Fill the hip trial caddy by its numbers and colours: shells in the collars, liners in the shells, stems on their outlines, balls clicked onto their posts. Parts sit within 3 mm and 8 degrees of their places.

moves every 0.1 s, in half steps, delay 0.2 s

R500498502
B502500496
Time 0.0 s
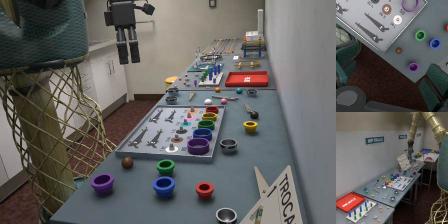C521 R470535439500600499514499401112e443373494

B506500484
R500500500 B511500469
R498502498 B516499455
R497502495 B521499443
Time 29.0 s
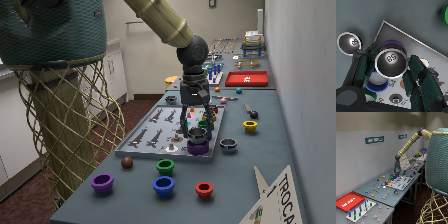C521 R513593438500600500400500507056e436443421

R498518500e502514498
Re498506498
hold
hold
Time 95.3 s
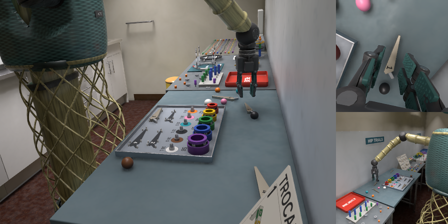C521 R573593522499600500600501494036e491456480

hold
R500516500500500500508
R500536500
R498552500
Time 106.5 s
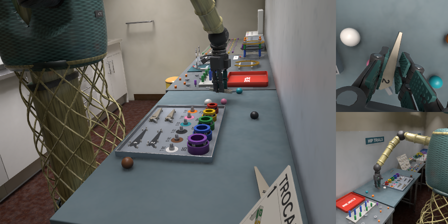C521 R548592553501600500562500578021e493448489

R430494411500532502500
R430498411500536502500e463460448
R430500413500538502500e462466446
R428500410500540500500
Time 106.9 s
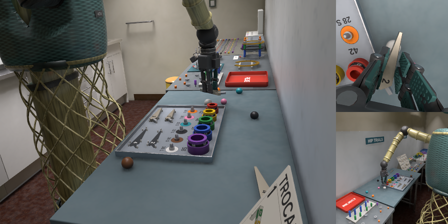C521 R535590536500600500576500565021e487439479

R430498409500538500500
R430500409500538502500e460466455
R432500411500538502500e460472455
R430500411498538502500e460472457
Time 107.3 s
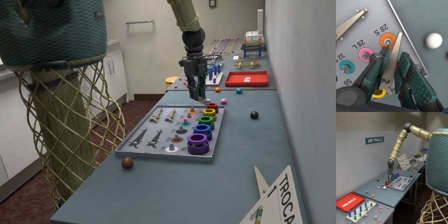C521 R519590516501600500592499540021e479431469

R430498411498538500500e457472459
R430498411500538500500
R430500413500538502500
R432502411500538502500e452484454
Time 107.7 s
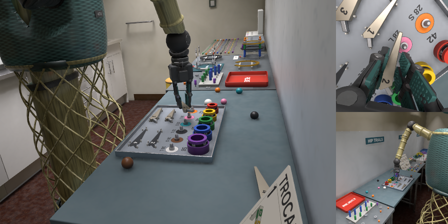C521 R504590497501600500599499512021e469424459

R432504411498536502500e449490449
R434510413498532500500e449498449
R437522418500526500500e456508453
R450530435500518502500e469520459
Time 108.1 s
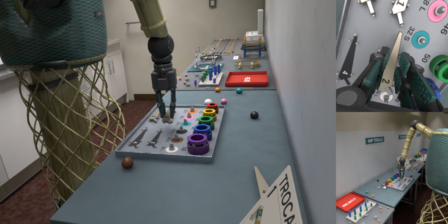C521 R489591477500600500599500484021e458421449

R469534461498510502500
R485530483498504500500
R497514495
hold
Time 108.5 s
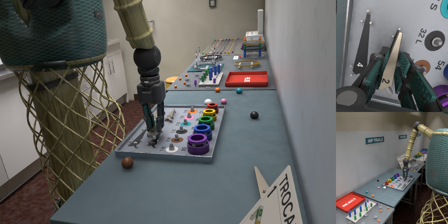C521 R479598465500600500596500473021e451425440

hold
hold
R501512504
R503522507500502500500
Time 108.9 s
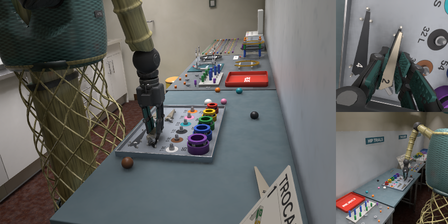C521 R479598465500600500596500473021e451426439

R503524505
R502518502
R500510502
hold
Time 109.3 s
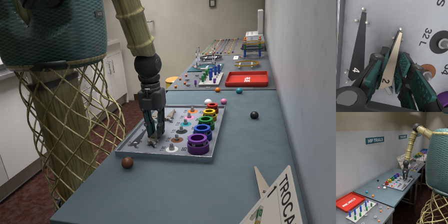C521 R480603466500600500596500472021e453430438

hold
R500500500500500500511
hold
hold
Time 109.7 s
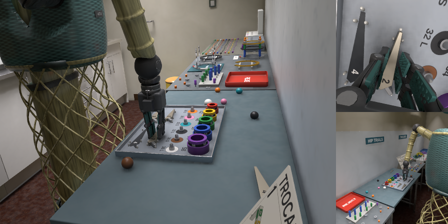C521 R480604466500600500596500472022e453432438

hold
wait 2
R502476498500500500517
R508452491e491452516
R529442469e478450508
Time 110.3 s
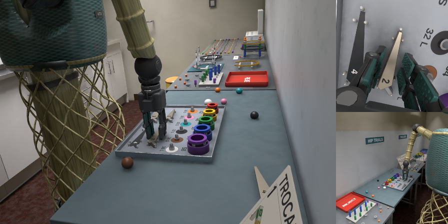C521 R480604466500600500596500472032e453432438

R552448445500498500500e454472477
R568466426500496502500e439508447
R574484417502494502500
R576494415502492500500
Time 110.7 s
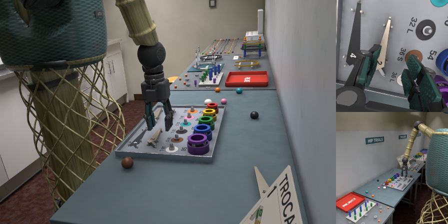C521 R486593459501600499596499472049e448423438

R577498417500492498500
R577498421498492498500e485550471
R577498419498492500500e492552476
R576500415498492500500e500554482
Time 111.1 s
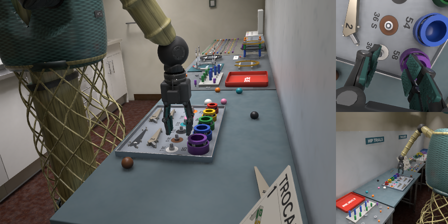C521 R502591441500600501597501477049e438432426

R576502415498492498500e509556487
R576500417498492498500e516556493
R577498417498492498500
R577498419498492498500
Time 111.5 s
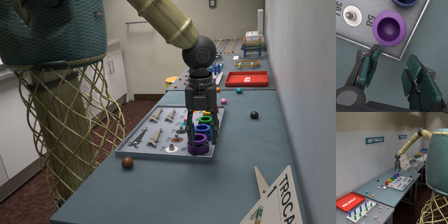C521 R520591420499600501599501484049e438447421

R577502419498492500500
R575504419498494500500
R572508425498494498500
R554510445
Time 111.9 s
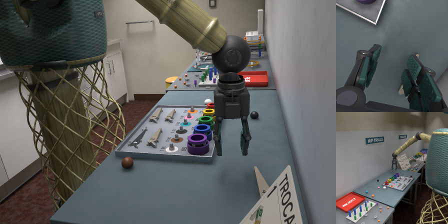C521 R537591402499600501599501489049e446461424

R536512464
R520508483
hold
hold
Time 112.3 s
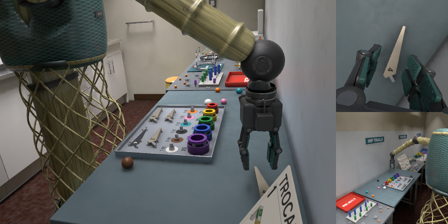C521 R546593391500600501600501491049e451470427

hold
hold
hold
R502514502
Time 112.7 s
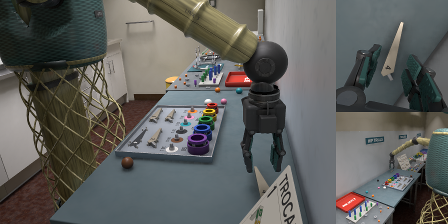C521 R547593391500600500600500491049e452471428

R504532503e509532504
R504550503e509544508
R502556500
R500544502
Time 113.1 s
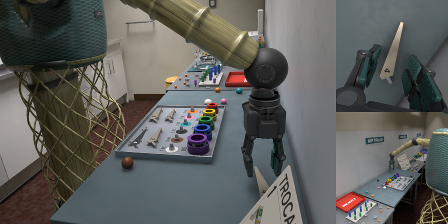C521 R548598391500600500600500491049e453474428

R500526502
R500510502
hold
hold
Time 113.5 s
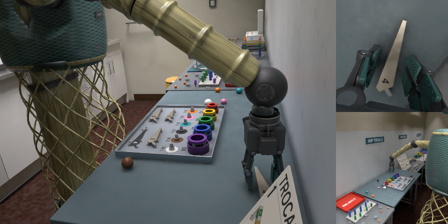C521 R548607391500600500600500491049e455482430

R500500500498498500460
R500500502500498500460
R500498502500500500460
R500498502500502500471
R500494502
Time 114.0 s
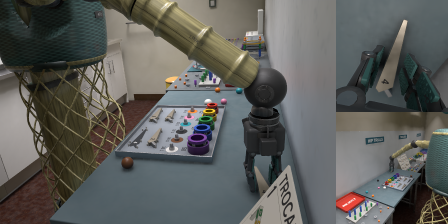C521 R548607391500600500600500492026e455482430

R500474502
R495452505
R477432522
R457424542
